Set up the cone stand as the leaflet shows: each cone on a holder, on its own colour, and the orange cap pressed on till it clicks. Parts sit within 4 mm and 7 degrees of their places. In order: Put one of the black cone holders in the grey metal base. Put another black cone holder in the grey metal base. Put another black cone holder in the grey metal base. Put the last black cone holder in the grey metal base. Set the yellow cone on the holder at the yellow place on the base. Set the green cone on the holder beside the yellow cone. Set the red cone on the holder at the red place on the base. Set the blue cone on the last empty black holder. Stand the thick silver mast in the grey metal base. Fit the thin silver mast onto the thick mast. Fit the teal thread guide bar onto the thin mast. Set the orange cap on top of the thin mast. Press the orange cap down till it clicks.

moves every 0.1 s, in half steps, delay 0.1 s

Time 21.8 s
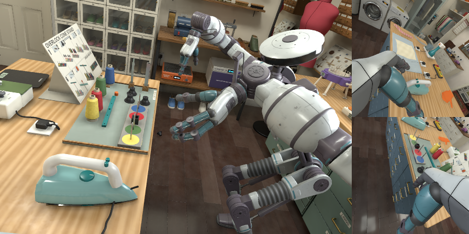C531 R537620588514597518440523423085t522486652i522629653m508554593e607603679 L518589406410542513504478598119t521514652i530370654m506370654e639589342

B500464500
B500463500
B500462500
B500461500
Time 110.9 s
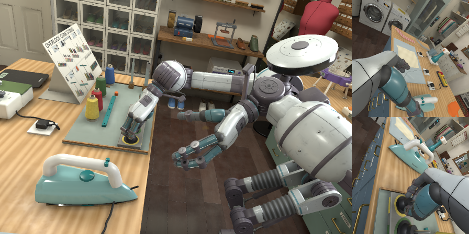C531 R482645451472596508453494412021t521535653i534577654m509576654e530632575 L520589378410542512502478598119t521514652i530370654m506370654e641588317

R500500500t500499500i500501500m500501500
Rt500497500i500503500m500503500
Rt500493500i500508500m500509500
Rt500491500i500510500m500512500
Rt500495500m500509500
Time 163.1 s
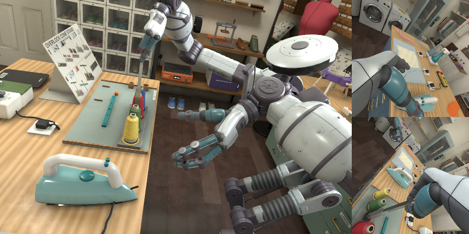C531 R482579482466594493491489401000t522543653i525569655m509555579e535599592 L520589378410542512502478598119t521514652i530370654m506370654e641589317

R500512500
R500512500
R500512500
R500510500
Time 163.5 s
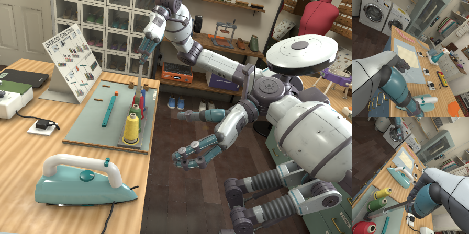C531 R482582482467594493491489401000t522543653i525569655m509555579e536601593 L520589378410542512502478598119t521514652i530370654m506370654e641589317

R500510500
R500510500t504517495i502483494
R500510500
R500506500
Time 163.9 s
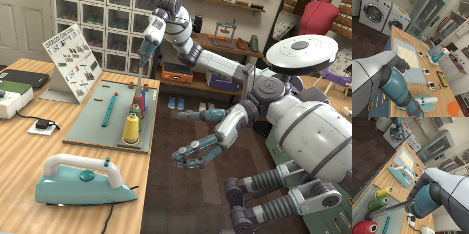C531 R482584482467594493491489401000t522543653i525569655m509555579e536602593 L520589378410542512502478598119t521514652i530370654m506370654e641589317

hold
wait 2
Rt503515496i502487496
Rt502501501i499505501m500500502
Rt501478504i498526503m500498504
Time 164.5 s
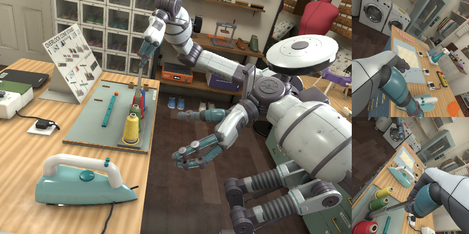C531 R482585482467594493491489401000t522543653i524569656m509555579e536603594 L520589378410542512502478598119t521514652i530370654m506370654e641588317

Rt498457502i497544501m500499509
Rt499453499i498548497m500499511
R500500500t499465495i500531495
Rt500481496i500518496m500501505
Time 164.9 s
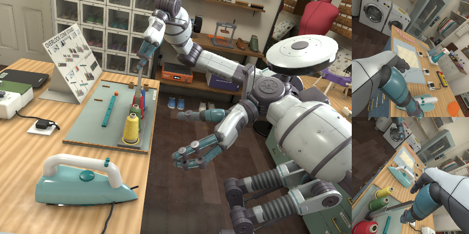C531 R481585482467594493491489401057t521506656i521612657m509554588e536603593 L520589378410542512502478598119t521514652i530370654m506370654e641588317

Ri500509497
Rt500496499
hold
Ri500498501
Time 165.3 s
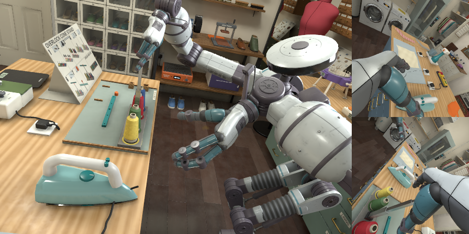C531 R482585482467594493491489401084t521487652i521629653m509555592e536603594 L520589378410542512502478598119t521514652i530370654m506370654e641588317

R500488500t500503501i500489502
R500466500t500507501i500486502
R494446504500502500500t500510501i500486500e499462488
R486436511499506497500t500511501i500490500e500456489
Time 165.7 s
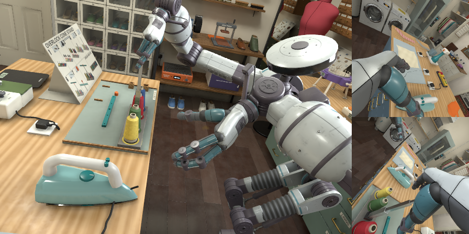C531 R481582482467594493491489401077t522490653i522618655m509555593e535601593 L520589378410542511502478598119t521514652i530370654m506370654e641588317

R477462518496514494500t500510500i500490500e505472502
R470508524492524492500t500510500i500490495e509504519
R465544524492532492500t500511500i501489489
R467556525491536491500t500509498i502490484
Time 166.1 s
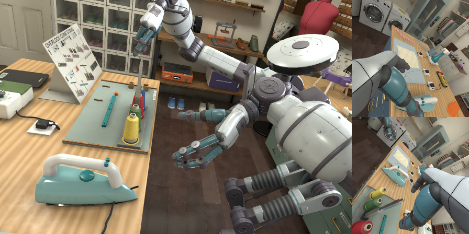C531 R477575485469595493481487403056t522503653i522604654m509555593e536596593 L520589378410542512502478598119t521514652i530370654m506370654e641588317

R471552520491536491500t500510493i502491486
R473554521491534491500t501510486i502492492
R473554521491534491500t502510482i501491497
R471554522490534489500t502509486i501494499
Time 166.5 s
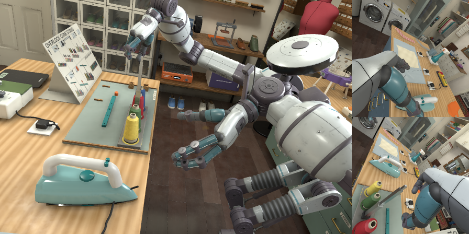C531 R471587490474596494456483412035t522517647i524591636m509555593e538602599 L520589378410542512502478598119t521514652i530370654m506370654e641588317

R471554522490534489500t501509493i501495499
R471554522491534491500t500510498i500497500
R471554522492536492500t499498503i500499500e511518520
R473552521491536491500t500501500i501494499m500500498
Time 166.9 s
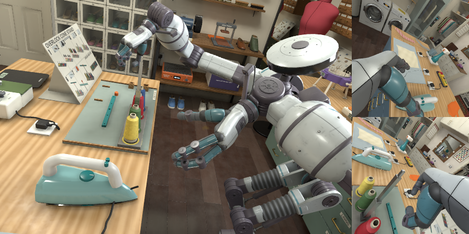C531 R465598495480598492434481427020t524529633i526583635m509555593e541609603 L520589378410542512502478598119t521514652i530370654m506370654e641588317

R473552521491534491500t500501499i500499500m500500501
R471552522491534491500t501506498i500501500m500500501
R471554522491534490500t501503499i500501500m500500501
R473554521491534490500t501505498i501496498m500500496
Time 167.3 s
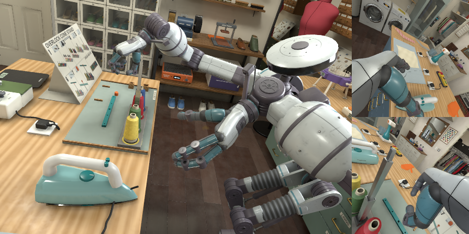C531 R459609500485598490417482448017t524531633i526581635m509555593e542613606 L520589378410542512502478598119t521514652i530370654m506370654e641589317

R473554521491534490500t500501500i500501500m500499500
R472552523491536491500m500500501e506518507
R471554522491536491500
R471554522491534491500
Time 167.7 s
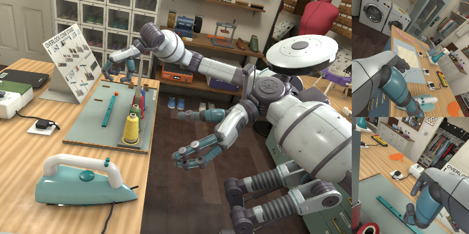C531 R454621504490598486405486472013t525534633i526582635m509554592e543618607 L520589378410542512502478598119t521514652i530370654m506370654e641588317

R474558519493530490500
R479562517494528493500
R486566511495520496500e506526505
R493568506
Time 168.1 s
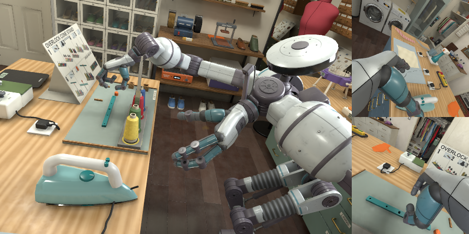C531 R448633508492598482400491495015t524534633i526583635m509555593e543624606 L520589378410542512502478598119t521514652i530370654m506370654e641588317

R497554501
R500540500
R500520500
R500508500
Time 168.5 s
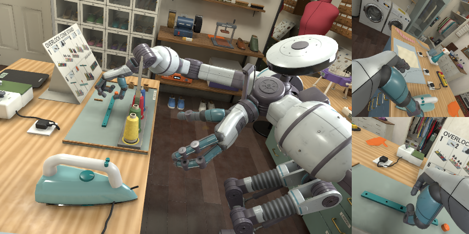C531 R447645509492598481400492499015t524534633i526583635m509555593e545629607 L520589378410542512502478598119t521514652i530370654m506370654e641588317

hold
hold
R500518500
R502538501
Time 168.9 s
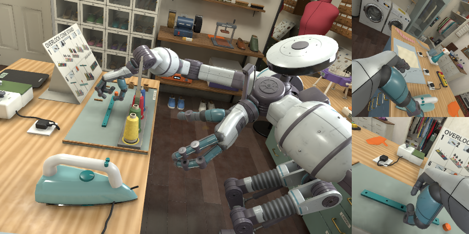C531 R447646509492598481400492499015t524534633i526583635m509555593e545630607 L520589378410542512502478598119t521514652i530370654m506370654e641588317

R502550501
R499548502
R500540500e504512502
R500526500
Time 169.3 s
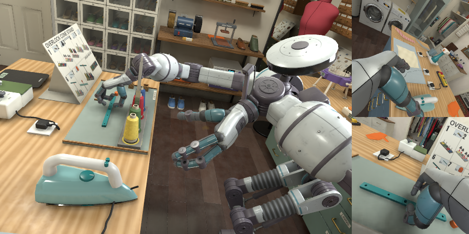C531 R447656509492598481400492499015t524534633i526583635m509555593e546634608 L520589378410542512502478598119t521514652i530370654m506370654e641589317

R500512500
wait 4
R500502500
R500504500t500503500i500497500
Rt499505500i500496500
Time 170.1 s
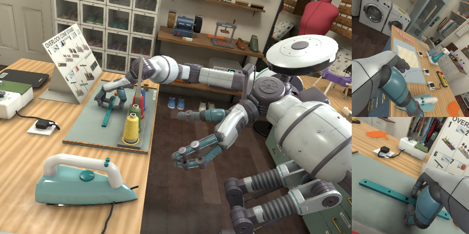C531 R447658509492598481400492499015t524534633i526583635m509555593e547635608 L520589378410542512502478598119t521514652i530370654m506370654e641588317

Ri500496500
Rt500503500i501496500
Ri500496500
Rt500502500i500496500
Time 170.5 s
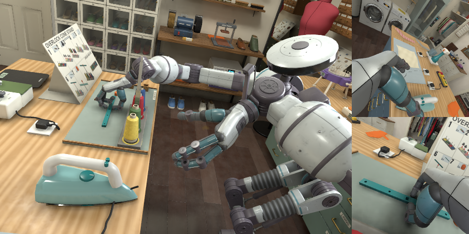C531 R447658509492598481400492499009t524537633i526578635m509555593e547635608 L520589378410542512502478598119t521514652i530370654m506370654e641588317

Rt500502500i500496500
Rt500498500i501496500
Rt500499500i500500501
Rt500503499i500498499m500500499
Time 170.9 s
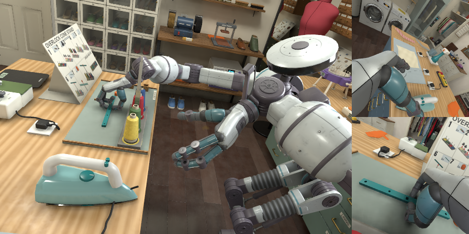C531 R447658509492598481400492499006t524538633i527574635m509555593e547635608 L520589378410542512502478598119t521514652i530370654m506370654e641588317

R500504500t501507498i501495497m500499496
Rt501510497i502492496
Rm500500496
R498504499t501509497i501491496m500500496
Rm500500496
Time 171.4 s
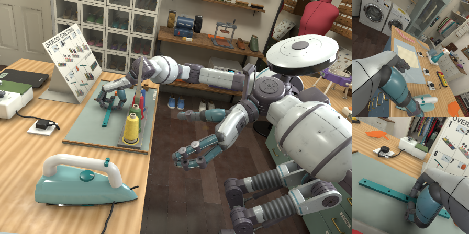C531 R447659509492598481400492499003t525540632i528573635m509554589e547636608 L520589378410542512502478598119t521514652i530370654m506370654e641588317

Rt501509497m500500496
Rm500500496
hold
Rm500500496
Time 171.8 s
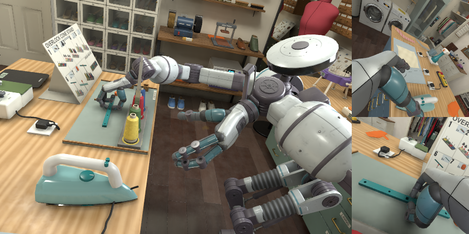C531 R447659509492598481400492499003t524540633i527573635m509554583e547636608 L520589378410542512502478598119t521514652i530370654m506370654e641588317

hold
hold
R498482499m500502498
R497460501
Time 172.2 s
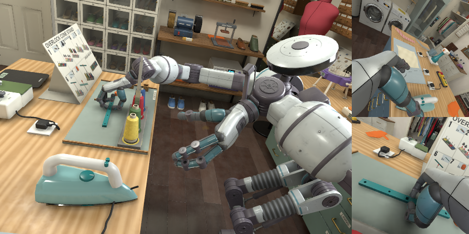C531 R447659509492598481400492499003t524540633i527573635m509554580e547636608 L520589378410542512502478598119t521514652i530370654m506370654e641588317

R500430500
R502410501e484452491
R503394497e484446491
R507392494e482446486
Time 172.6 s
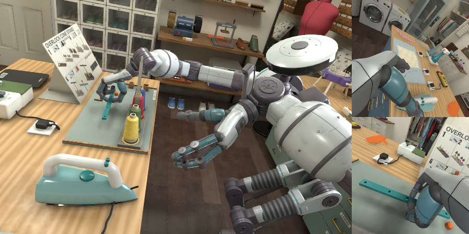C531 R447646509492598481400492499004t524540633i527573635m509556578e545630607 L520589378410542511502478598119t521514652i530370654m506370654e641588317

R519396487501502498500e483448484
R529400478e484448482
R539404471500502500500e485450480
R547408468500502500500e486450478
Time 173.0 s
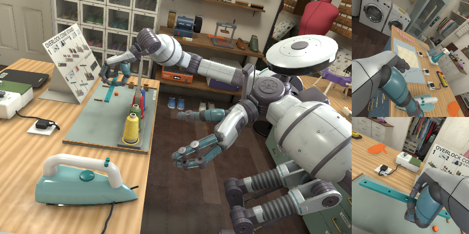C531 R451624507493598481400492500004t524540633i527573635m509556578e542619604 L520589378410542511502478598119t521514652i530370654m506370654e641588317

R550412467501502498500e485452476
R550412466501502498500e485446474
R548412467501504498500e485444469
R549408465e489442471
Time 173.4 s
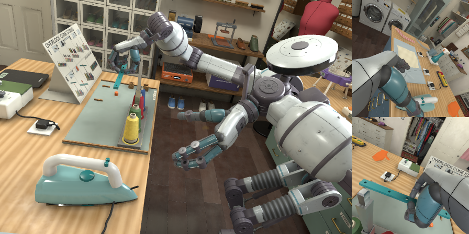C531 R461605500492598481400493502004t524540633i527573635m509556578e539608600 L520590378410542511502478598119t521514652i530370654m506370654e641588317

R550412467501502498500
R550412466501502498500
R548416467501504498500
R545420468e500430471 Le500502500
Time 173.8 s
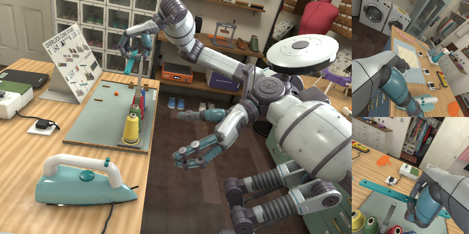C531 R472586492493598482400493504004t524540633i527573635m509556578e536596593 L520589378410542511502478598119t521514652i530370654m506370654e641588317

R537450475e509438491
R527480484e509460500
R514508493e506490507
R503518497
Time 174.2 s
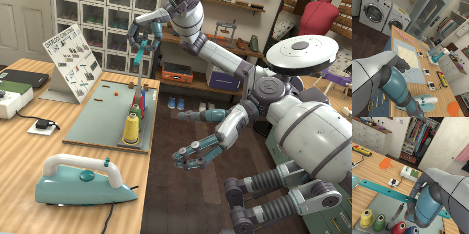C531 R480575487493598482400494505004t524540633i527573635m509556578e537585589 L520589378410542512502478598119t521514652i530370654m506370654e641588317

R498518499
hold
hold
hold
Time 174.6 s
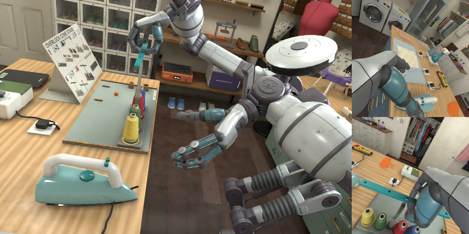C531 R480578486493598482400494505004t524540633i527573635m509556578e537585590 L519589378410542512502478598119t521514652i530370654m506370654e641589317

hold
hold
R500506500496500498500
R502508501495500498500
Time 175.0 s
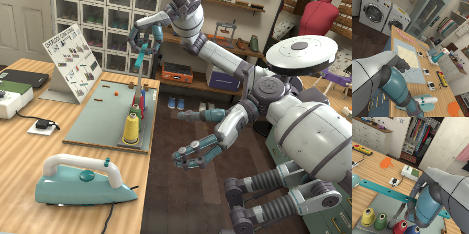C531 R480578486493598482400494505004t524540633i527573635m509556578e537585590 L520589378410542512502478598119t521514652i530370654m506370654e641589317

R501508503
R501506503
R502506501
R500504500
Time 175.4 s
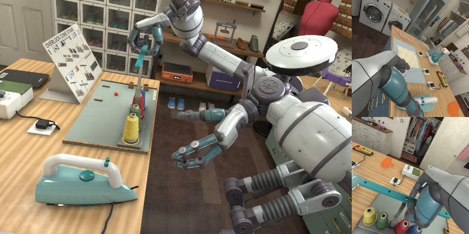C531 R480580487494598480400495505004t524540633i527573635m509556578e537587591 L520589378410542512502478598119t521514652i530370654m506370654e641589317

R500504500
R500506500
R500508500
R500508500
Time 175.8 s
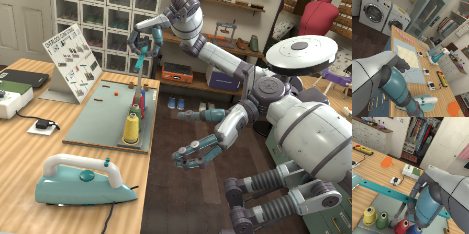C531 R480581486494598480400495505004t524540633i527573635m509556578e537588592 L520589378410542512502478598119t521514652i530370654m506370654e641589317

R500510500
R500510500
R499512502
R500510500
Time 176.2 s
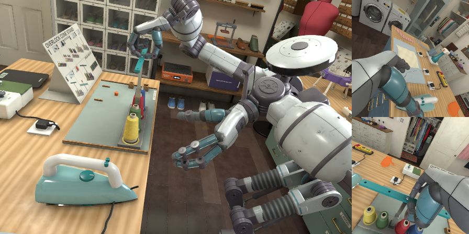C531 R480583486494598480400495505004t524540633i527573635m509556578e537589592 L520589378410542512502478598119t521514652i530370654m506370654e641589317

R500510500
R500510500
hold
Rt501508497i501492496
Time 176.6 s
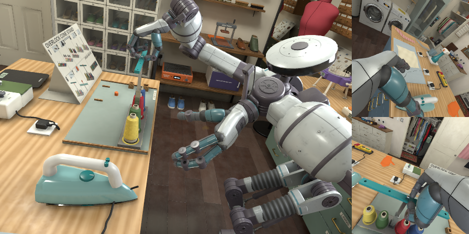C531 R480585487494598480400495505004t524540633i527573635m509556578e537591593 L520589378410542512502478598119t521514652i530370654m506370654e641589317

Rt502509497
Rt501506498i501494497
Rt501505498i501495498
Rt500502499i500498499
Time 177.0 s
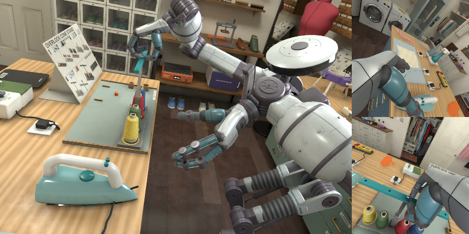C531 R480585487494598480400495505004t524540633i527573635m509556578e537591593 L520589378410542512502478598119t521514652i530370654m506370654e641589317

Rt500499500i500501500
hold
Rt500499500i500501500
Rt500499500i500501500
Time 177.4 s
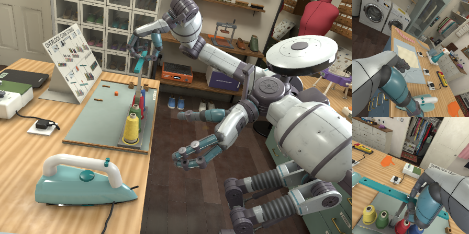C531 R480585487494598480400495505006t524539633i527574635m509556578e537591593 L520589378410542512502478598119t521514652i530370654m506370654e641589317

Rt500497500i500503500
Rt500495501i499505500
Rt500496500m500500501
Rt500499500i499503500m500499506
